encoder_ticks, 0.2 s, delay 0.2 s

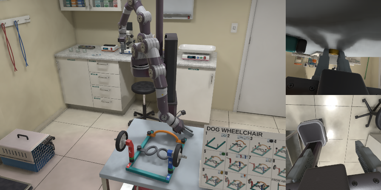R joints 42 1 30 115 0 34 -42, 277 -386 335, 0 0 -100, 0 -100 0, 94. L joints 120 67 67 37 -109 49 -12, -276 452 19, -79 -5 -61, 5 -100 1, 21. Torso joints 915. Base. Camera -97 1684 898, 9 -89 -44, -100 -9 -2
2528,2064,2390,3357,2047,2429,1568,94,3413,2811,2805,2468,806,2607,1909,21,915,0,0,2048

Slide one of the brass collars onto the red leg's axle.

2529,2065,2390,3356,2047,2430,1568,94,3411,2756,2833,2495,807,2608,1924,0,915,0,0,2048
